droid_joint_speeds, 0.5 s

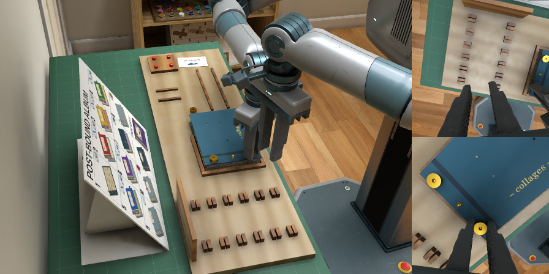R joints 74 5 -85 94 -106 94 144, 533 94 63, 0 0 -100, -83 -55 0, 20. L joints 99 49 -91 106 -83 94 -107, 584 273 245, 0 0 -100, 25 -97 0, 29. Torso joints 752. Base. Camera 959 925 924, -25 -71 -66, -95 31 3

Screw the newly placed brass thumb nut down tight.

[-0.02, 0.00, 0.02, 0.00, -0.02, 0.02, 0.26, 0.74, 0.00, 0.00, 0.00, 0.00, 0.00, 0.00, 0.00, 0.78, 0.000, 0.000, 0.000, 0.000]
